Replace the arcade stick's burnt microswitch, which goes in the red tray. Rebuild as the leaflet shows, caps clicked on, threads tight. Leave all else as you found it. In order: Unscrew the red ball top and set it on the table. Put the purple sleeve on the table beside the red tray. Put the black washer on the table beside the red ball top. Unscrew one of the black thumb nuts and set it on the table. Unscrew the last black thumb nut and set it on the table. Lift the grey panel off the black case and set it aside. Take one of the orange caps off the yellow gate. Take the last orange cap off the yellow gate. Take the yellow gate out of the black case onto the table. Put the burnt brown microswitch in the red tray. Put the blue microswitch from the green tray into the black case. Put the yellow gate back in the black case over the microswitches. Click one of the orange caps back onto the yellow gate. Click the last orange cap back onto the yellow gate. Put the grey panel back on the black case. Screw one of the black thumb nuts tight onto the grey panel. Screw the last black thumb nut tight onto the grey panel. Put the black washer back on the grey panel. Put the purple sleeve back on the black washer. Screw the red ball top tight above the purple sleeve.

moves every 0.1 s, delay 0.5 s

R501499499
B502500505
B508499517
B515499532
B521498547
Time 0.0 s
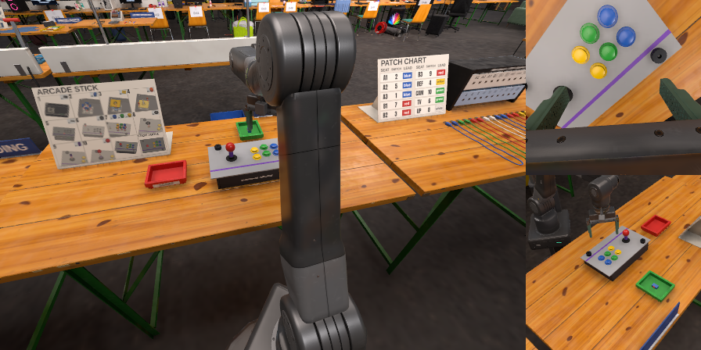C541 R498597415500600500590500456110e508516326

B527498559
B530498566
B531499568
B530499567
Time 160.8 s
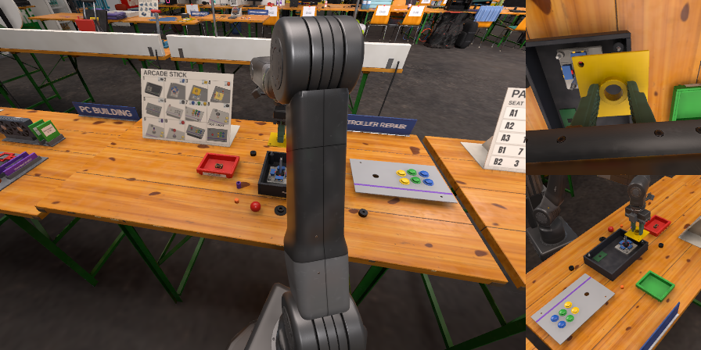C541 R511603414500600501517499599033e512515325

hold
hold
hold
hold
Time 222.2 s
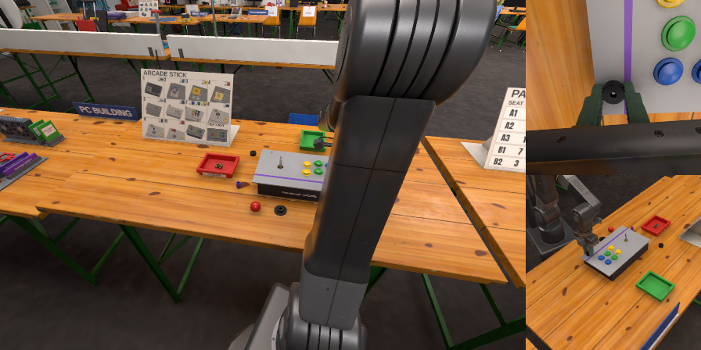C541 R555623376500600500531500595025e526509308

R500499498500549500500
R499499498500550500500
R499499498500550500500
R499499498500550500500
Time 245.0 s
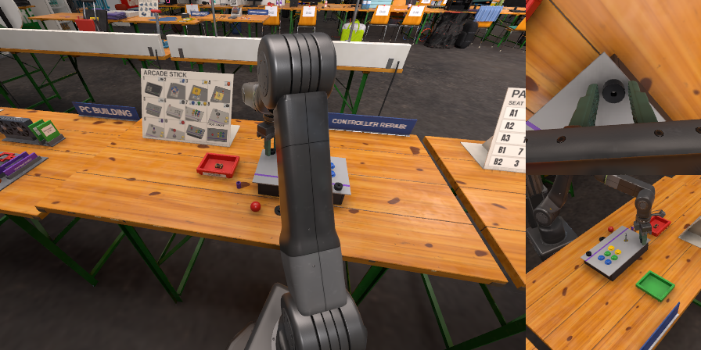C541 R504623423500600500556500583035e507524339

R501499499501446500500
R501499499501446500500
R500499499500446500500
R500499499500450500480
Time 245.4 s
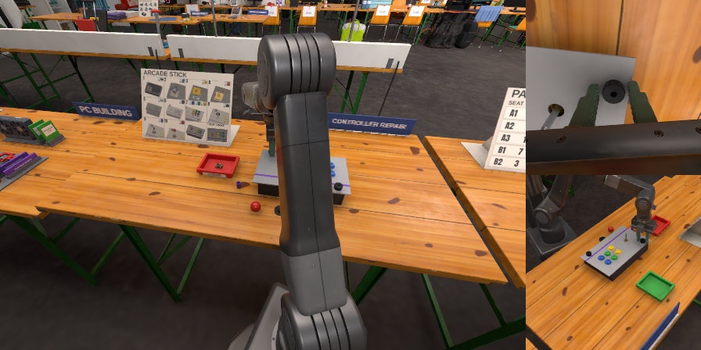C541 R504623423500600500477500597035e507524339

R500499499500467500500
R501499498500486500500
hold
hold
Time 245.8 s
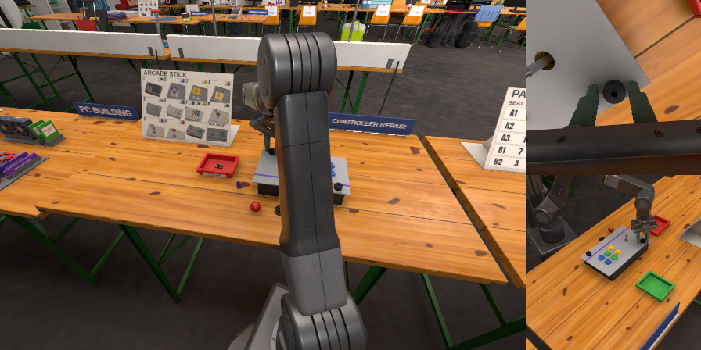C541 R504622423500600500413500549035e507524339

hold
hold
R501499499500523500500
R501499499500546500500
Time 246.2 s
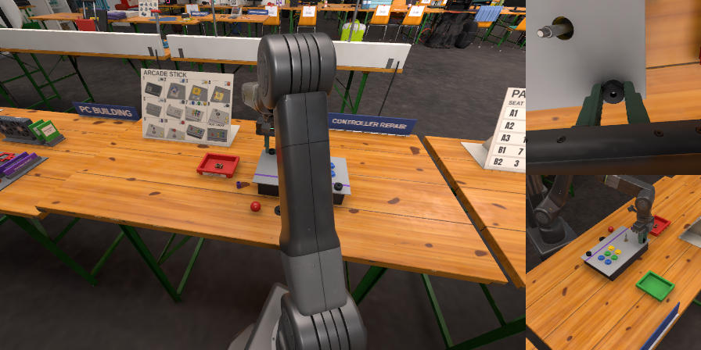C541 R504623423500600500402500521025e507524339

R501499499500553500500
R501499498500554500500
R501499498500554500500
R501499498500554500500
R501499498500555500500
R501499498500555500500
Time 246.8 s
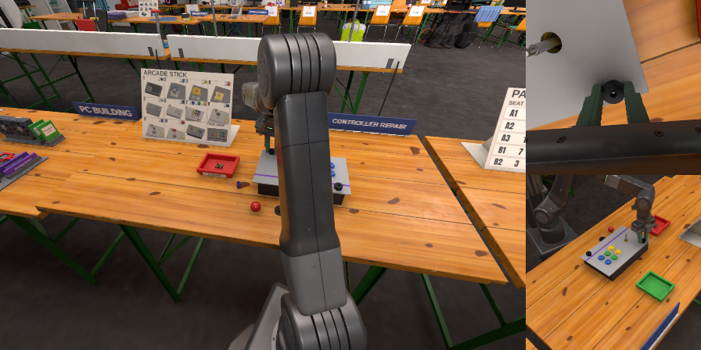C541 R504623423500600500420500560025e507524339

R501499498500554500500
R501499498500554500500
R501499498500554500500
R501499498500554500500
